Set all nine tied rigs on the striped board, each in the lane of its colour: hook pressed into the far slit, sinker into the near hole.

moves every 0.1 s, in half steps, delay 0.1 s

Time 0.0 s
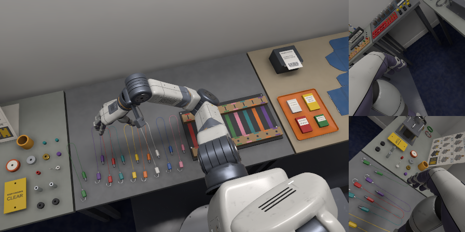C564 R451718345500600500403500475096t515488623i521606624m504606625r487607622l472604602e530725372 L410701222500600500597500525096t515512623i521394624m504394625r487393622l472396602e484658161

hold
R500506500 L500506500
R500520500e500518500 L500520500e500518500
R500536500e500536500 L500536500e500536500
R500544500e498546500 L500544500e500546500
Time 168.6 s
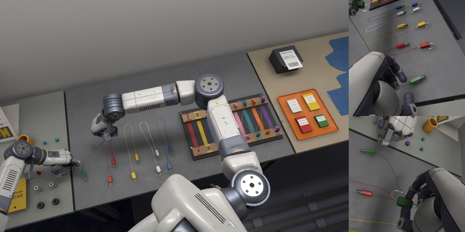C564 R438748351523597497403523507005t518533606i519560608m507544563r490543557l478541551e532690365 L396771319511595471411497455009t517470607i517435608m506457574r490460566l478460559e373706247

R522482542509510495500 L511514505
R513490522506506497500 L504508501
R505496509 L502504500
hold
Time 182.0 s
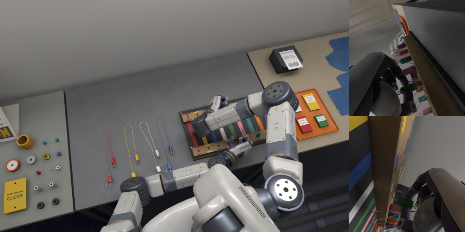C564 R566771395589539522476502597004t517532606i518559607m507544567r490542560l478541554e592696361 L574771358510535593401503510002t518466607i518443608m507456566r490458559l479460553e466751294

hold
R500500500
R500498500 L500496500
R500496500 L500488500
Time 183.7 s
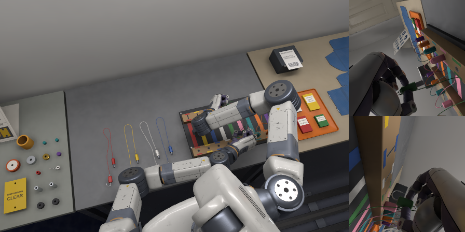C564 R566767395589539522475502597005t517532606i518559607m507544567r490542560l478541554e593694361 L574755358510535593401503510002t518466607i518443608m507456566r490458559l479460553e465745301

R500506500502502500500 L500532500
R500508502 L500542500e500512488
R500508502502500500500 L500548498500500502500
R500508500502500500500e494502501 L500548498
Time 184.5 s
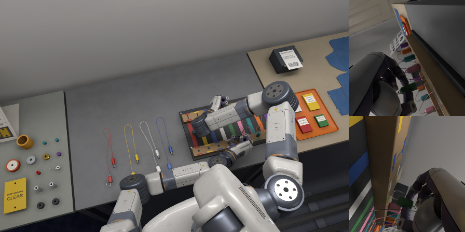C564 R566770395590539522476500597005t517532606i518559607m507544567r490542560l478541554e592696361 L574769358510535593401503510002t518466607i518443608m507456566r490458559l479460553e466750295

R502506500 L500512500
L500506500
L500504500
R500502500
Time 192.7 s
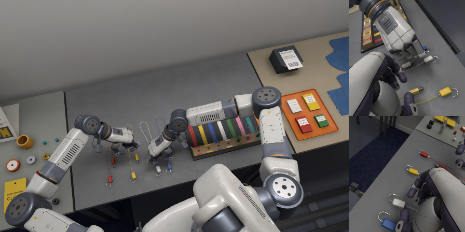C564 R488773329511594468405501469012t517528606i517566607m506543574r490540566l479539560e583704361 L455760336506595470405496469009t518470607i517435608m507457574r490460565l478461559e393714273

R496508499500492500500t501505499i501496499m500500499r500500499l500500499
R493514495500486500500t500501500i500499500m500500501r501500500l500501500
R489520493500480502500t501507498i501494498m500500499r500500499l500500499
R487526492500472502500t500498501i500500501m500500501r500500501l500500501e459522497
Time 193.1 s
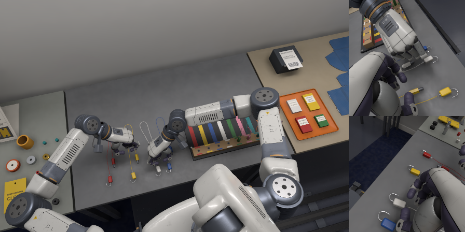C564 R488774329513594468407501464008t517531606i518564607m506543573r490540566l479539559e581706361 L455760336506595470405496469009t518470607i517435608m507457574r490460565l478461559e393713273

R485530492500470500500t501503499i501495499m500500499r500500499l500500499e451522496
R487532492500470500500t500497501i500502501m500500501r500500501l500500501e455520496
R489532493500474500500
R494530497500482500500i499503501
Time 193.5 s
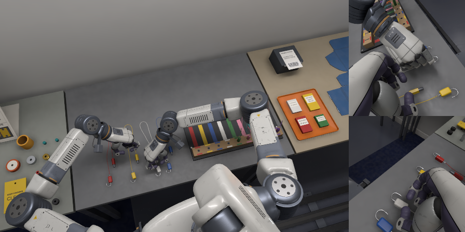C564 R485780327518594471416500446005t518533605i518561607m506543573r490540566l478539559e573710360 L455760336506595470405496469009t518470607i517435608m507457574r490460565l478461559e393714273

R496526499500490500500
R500524498500498500500
R500518498500506500500
R500510502500518500500
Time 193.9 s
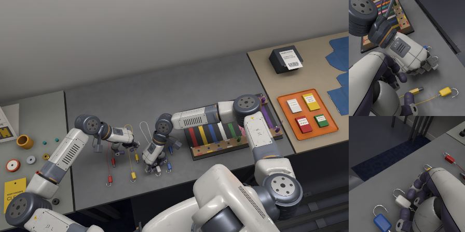C564 R485786326521594473421500439009t518530606i518564608m506543574r490540567l478539560e569714358 L455760336506595470405496469009t518470607i517435608m507457574r490460565l478461559e393714273

R502506502500526500500
R502504500500528502500
R502502500500528502500
R500500500500522500500
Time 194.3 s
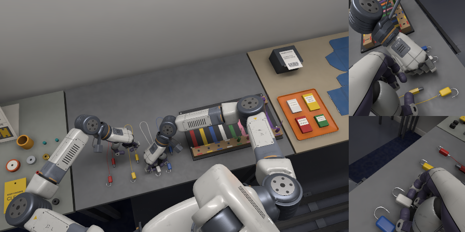C564 R484787327516594470412500452009t518530606i518564608m507543574r490540567l478539560e573715358 L455760336506595470405496469009t518470607i517435608m507457574r490460565l478461559e393714273

R500500500500516500500
Rt500499501e503490504
hold
hold
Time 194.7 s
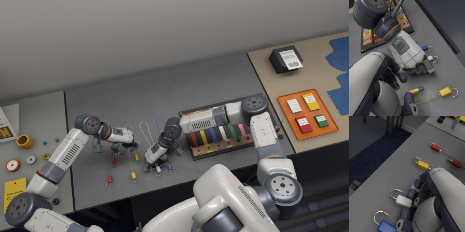C564 R484787326512594468407499463009t518530606i518564608m507543574r490540567l478539560e576714359 L455760336506595470405496469009t518470607i517435608m507457574r490460565l478461559e393714273

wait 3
R500504500
hold
hold
Rt499505500i500495500
hold
Ri501495500
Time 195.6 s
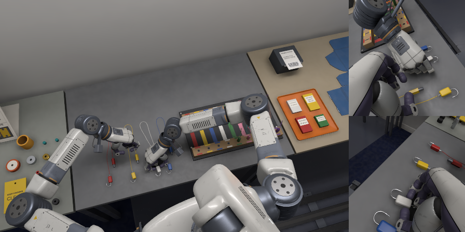C564 R484787327512594468407499462006t518532606i518562608m507543574r490540567l478539560e576713359 L455760336506595470405496469009t518470607i517435608m507457574r490460565l478461559e393714273

Rt500499500i500499500
Rt500501499i500497498m500500499r500500498l501500499
Rt500503498i501495497m500500497r500500497l501500497
R502502500t500505498r500500497
Rt500505498i501494498m500500497r500500497l501500497
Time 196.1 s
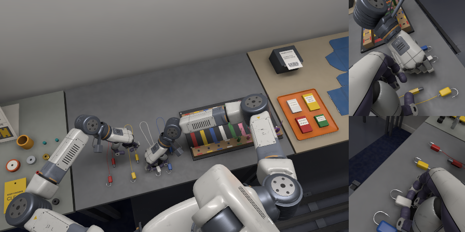C564 R484787326512594468407499462004t518533606i518560607m507543573r490540565l479539559e576713359 L455760336506595470405496469009t518470607i517435608m507457574r490460565l478461559e393714273

Rt500504499i501495498m500500497r500500497
Rt500502500i500497499m500500497r500500497l501500498
R500500500t500503499i500496499m500500497r500500497l500500498
R500498500i501495498m500500497l500500498
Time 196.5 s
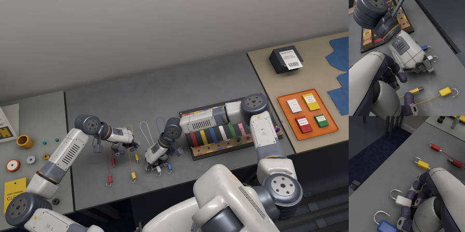C564 R484787326512594468407499462003t518533606i518560607m507543569r490540561l479539556e576713359 L455760336506595470405496469009t518470607i517435608m507457574r490460565l478461559e393714273

R500494500t501504498m500500497r500501497l500500498
R500482502t501502499i501496498m500500497l500501498
R503468504502500500500i500497499m500501499r500502499l500501499
R507448507504504497500l500501500
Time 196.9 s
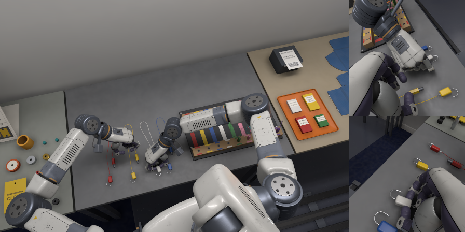C564 R484786327512594468407499462004t518533606i518560608m507544565r490540558l479540553e576712359 L455760336506595470405496469009t518470607i517435608m507457574r490460565l478461559e393714273

R514434512507506495500t499501499m500500502r499501501l500501501
R522428525511512494500 L504502501
R532430540517518492500t500502499e534422512 L511504505
R540440555521522489500i501496498e541414509 L521508509
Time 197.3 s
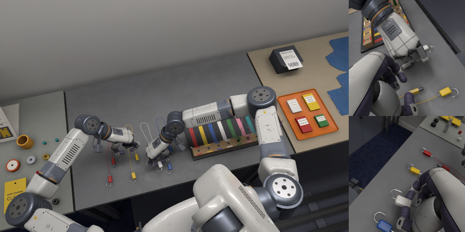C564 R487774330513595473406504467004t518533606i518560608m507544566r490542559l478541553e580703361 L455760336506595470405496469009t518470607i517435608m507457574r490460565l478461559e393714273

R547448566524526487500t500503499i501495497m500501499r500501499l500500499 L528514514500498500500
R550458572526526486500t500504498m500501498r500501498 L537518517
R553460578528528486500i501494497m500501497l500501498 L541520519
R553462578526528486500t500505498r500501498 L543520519500498500500
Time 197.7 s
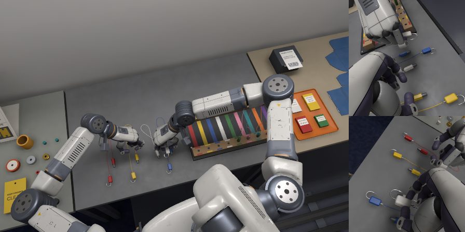C564 R496763343517597486402515485004t518533606i518560608m507545565r490542558l478541553e589687362 L460763338506595470405496469009t518470607i517435608m507457574r490460565l478461559e395716277

R553462580526528486500 L543520519
R553462578528526486500m500500499 L539522517
R553462578528526486500t500503499i501496498e526452486 L535524518500498500500
R553462578528526484500t500502499m500500501e522456487 L530526514e518510518
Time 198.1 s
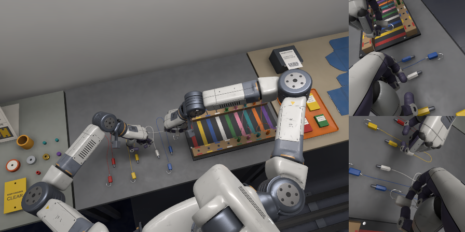C564 R507755359525597500403525508004t518533606i518559608m507545563r490543556l478542551e597678360 L469767342506595469405496468009t518470607i517435608m507457574r490460565l478461559e400719282

R551462578526528484500i500497498r500499501l501499501e521464489 L526528513e516508514
R546468571524524487500m500499502r500499502e517472490 L521526509502498500500
R540474559521520489500i500497499 L517522508
R528480543517514492500t500501499m500500502l501500501 L513516506
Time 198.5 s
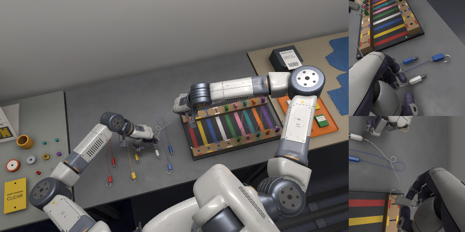C564 R518748375535593512410530530004t518533606i518560608m507545564r490542557l478541552e601670357 L474772345507595470406496467009t518470607i517435608m507457574r490460565l478461559e404721285

R518484528511510494500r500500501 L507510505
R508494515m500500501l500500501 L502506502
R505498505
hold
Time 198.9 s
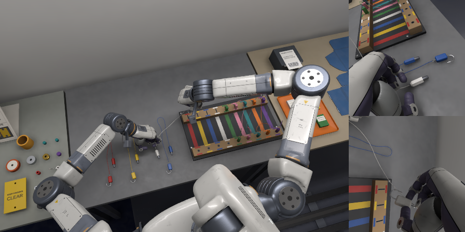C564 R522745382540590517414531540004t518533606i518560608m507544566r490542559l479541553e603668356 L476774346507595470406496466009t518470607i517435608m507457574r490460565l478461559e405723286

hold
hold
hold
hold
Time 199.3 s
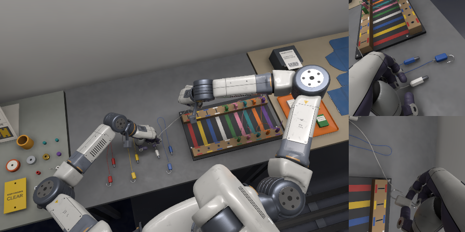C564 R523745382540590517414531540004t518533606i518560608m507544566r490542559l478541553e603668356 L476775346507595470406496466009t518470607i517435608m507457574r490460565l478461559e405723286

R498500498
hold
hold
hold
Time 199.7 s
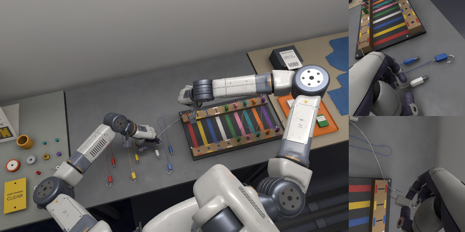C564 R522745382540590517414531540004t518533606i518560608m507544566r490542559l478541553e603668356 L476775346507595470406496466009t518470607i517435608m507457574r490460565l478461559e405723286

hold
hold
hold
L502502500
